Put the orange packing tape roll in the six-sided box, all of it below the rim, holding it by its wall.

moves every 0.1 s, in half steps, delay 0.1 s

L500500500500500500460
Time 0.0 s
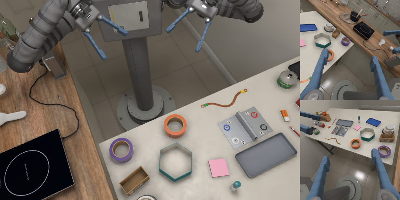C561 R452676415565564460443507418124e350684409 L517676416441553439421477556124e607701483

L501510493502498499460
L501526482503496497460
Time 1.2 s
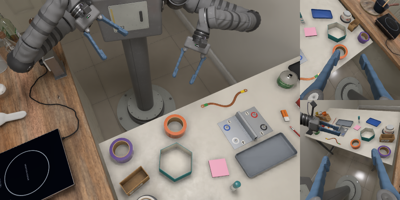C561 R452676415565564460443507418124e350683409 L518710392462569438408481535059e604706473

L507624424518472481500
L506626427519470480500
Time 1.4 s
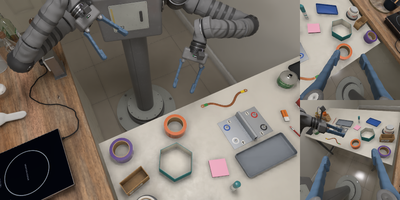C561 R452676415565564460443507418124e350683409 L519719386469573439405484528059e601709468

L507624430519470480500
L505624434519468480500
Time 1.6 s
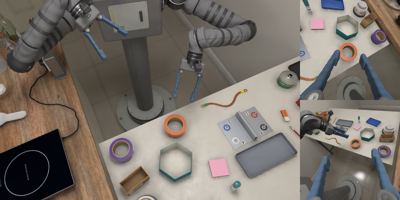C561 R452676415565564460443507418124e350683409 L519729380478578442403487520059e598711463

L505616440519470480500e456502428
L503604450518472481500e462480432
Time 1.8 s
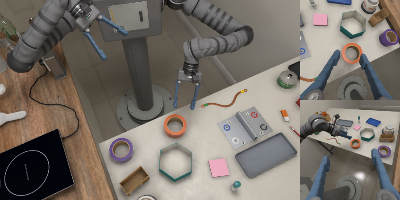C561 R452676415565564460443507418124e350683409 L519739375486582444401491511059e594714457

L504584461515476484500e471468443
L504566471510482489500e481470458
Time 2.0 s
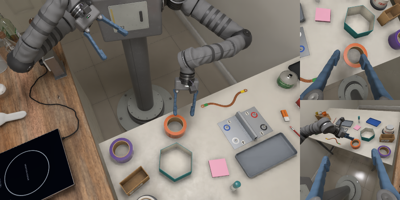C561 R452676415565564460443507418124e350683409 L520747371495585448400496503059e591713451

L505546482e488478475
hold
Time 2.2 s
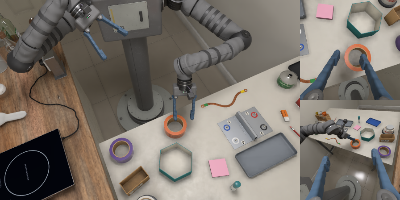C561 R452676415565564460443507418124e350683409 L520752369500587450400499499059e589711447

hold
hold
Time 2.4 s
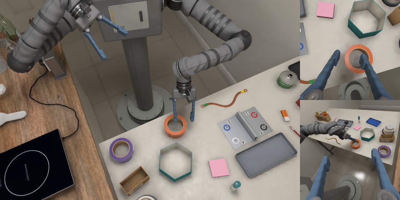C561 R452676415565564460443507418124e350683409 L520754368501587451400500497059e588709446

hold
hold
L505514497502500499500e503496501
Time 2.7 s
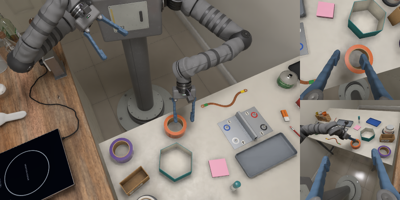C561 R452676415565564460443507418124e350683409 L520754368501587451400500497059e588709446

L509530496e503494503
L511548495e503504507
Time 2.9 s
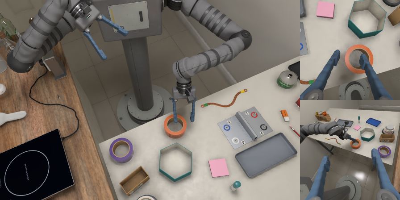C561 R452676415565564460443507418124e350684409 L520755368501587451400500497059e588709446

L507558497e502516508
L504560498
